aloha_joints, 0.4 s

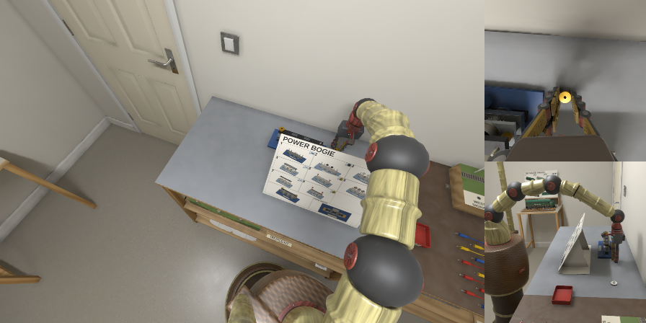R joints -20 54 19 51 0 56 -6, 762 272 26, 0 0 -100, 45 -89 0, 24. Torso joints 252. Base. Camera 31 241 885, 36 33 -87, 68 -73 0
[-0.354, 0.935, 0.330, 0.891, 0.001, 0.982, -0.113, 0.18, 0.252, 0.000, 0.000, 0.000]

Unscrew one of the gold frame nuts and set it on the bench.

[-0.355, 0.941, 0.328, 0.886, 0.000, 0.984, -0.112, 0.31, 0.252, 0.000, 0.000, 0.000]
